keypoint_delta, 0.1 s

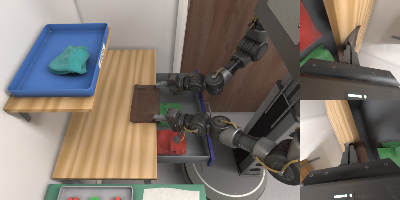R 27 769 695, -85 42 33, 39 91 -15, 2. L 13 768 493, -81 41 41, -37 -91 19, 2. Base. Camera 1557, -2 79 61, 100 2 0

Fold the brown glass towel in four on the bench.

R503503500498495501501504500 L503504499502502500498494502 B500500500
